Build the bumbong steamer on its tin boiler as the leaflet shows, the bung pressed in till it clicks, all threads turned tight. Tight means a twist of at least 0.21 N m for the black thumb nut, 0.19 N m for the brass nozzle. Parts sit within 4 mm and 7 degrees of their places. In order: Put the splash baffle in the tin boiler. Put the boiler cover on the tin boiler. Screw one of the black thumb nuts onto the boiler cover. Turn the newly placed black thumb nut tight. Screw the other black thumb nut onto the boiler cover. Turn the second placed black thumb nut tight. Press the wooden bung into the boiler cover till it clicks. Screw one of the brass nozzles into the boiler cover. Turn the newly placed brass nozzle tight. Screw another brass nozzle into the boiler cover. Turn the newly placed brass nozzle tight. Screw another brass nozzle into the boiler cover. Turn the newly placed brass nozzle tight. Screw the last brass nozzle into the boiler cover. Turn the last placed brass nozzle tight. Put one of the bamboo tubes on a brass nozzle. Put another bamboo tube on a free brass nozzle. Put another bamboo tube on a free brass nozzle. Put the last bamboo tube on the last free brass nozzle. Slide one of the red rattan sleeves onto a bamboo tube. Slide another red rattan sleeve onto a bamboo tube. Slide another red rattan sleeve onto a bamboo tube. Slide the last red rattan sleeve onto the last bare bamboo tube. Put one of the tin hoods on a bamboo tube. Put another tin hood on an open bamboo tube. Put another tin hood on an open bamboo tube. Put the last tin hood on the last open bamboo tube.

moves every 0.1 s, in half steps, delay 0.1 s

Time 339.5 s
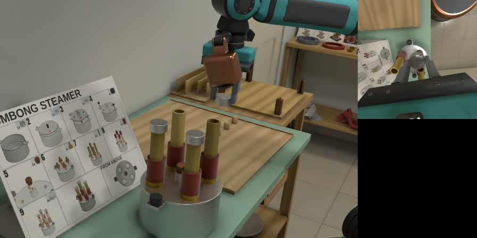C522 R532595520500600500593500463038

R483512458500502500500
R491522477
R499518492
R502508500
hold
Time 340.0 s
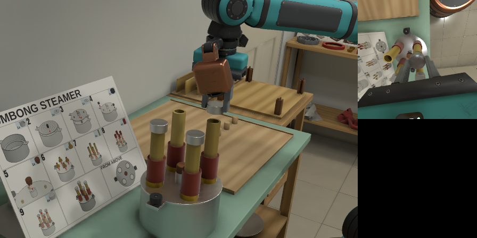C522 R529598512500600500593500462038

hold
hold
hold
hold
R504496501
hold
hold
R504498501
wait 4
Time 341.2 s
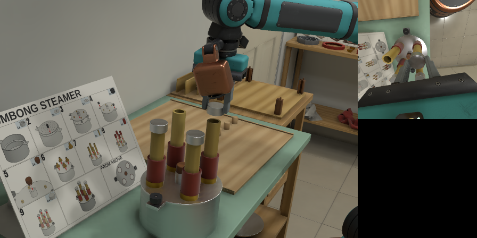C522 R529598513500600500593500462038

R504508500
R502520498
R502526498
R502522498
R504516500
R504512500
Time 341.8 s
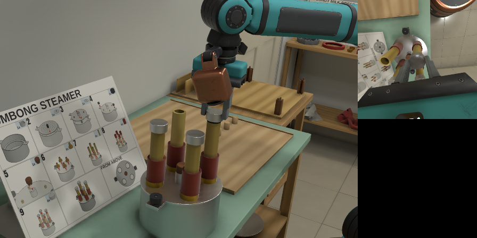C522 R529603512500600500593500462038

R502514500
R502516500
R502516502
R504514501
hold
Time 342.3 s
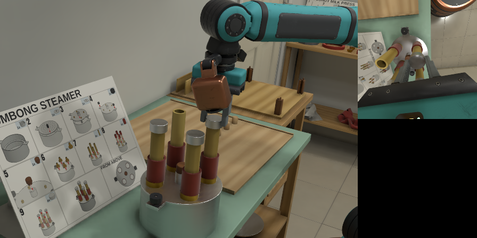C522 R529607512500600500593500462038

hold
hold
R502502500500500500516
hold
hold
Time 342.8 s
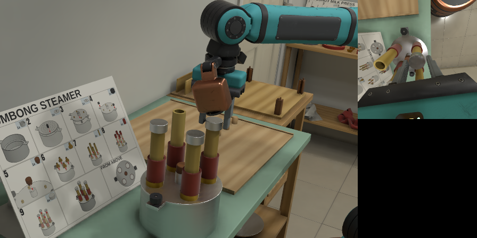C522 R529608512500600500593500462054

R502496502
R502492502
R502474502500502500500
R501454506500506500500
R489440522500516500500
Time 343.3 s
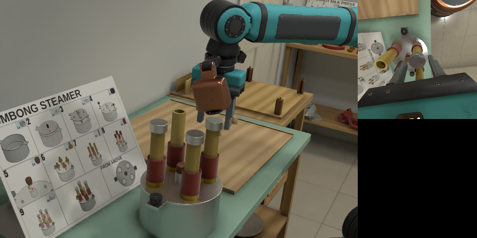C522 R529604512500600500592500461054

R471444544500530500500
R449460573500550500500
R430480597500568500500
R418500617500584500500
R411512624500598500500
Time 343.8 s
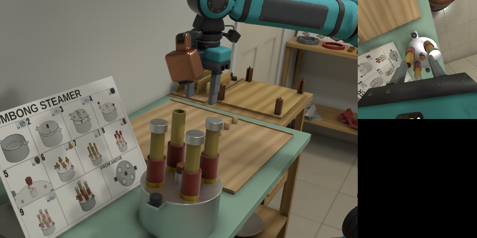C522 R517597528501600499570499428054

R411516626502608502500
R411518626502614502500
R413518624502618502500
R412518622502620502500
R412516620502620500500
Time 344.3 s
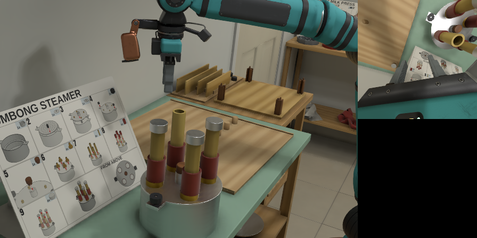C522 R497601556500600499490499400054

R412518620502620500500
R412522620502620500500
R412528620502620502500
R416546615502618500500
R419566609502616500500
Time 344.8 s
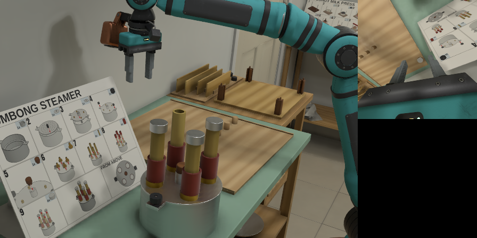C522 R477607582500600499415500448054

R429594594502610500500
R441614578502604500500
R457632558502596500500
R467638542502588500500
R479634527502574502500
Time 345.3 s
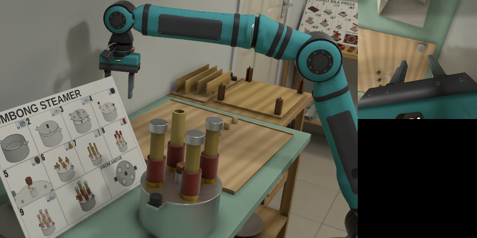C522 R464633599501600499403501524054

R488622518502558502500
R497602508500536502500
R500586504500520500500
R502562502
R502544500
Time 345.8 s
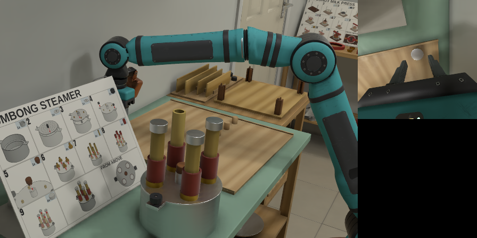C522 R463656601500600500414500551054

R502522500
hold
hold
hold
hold
R502514502
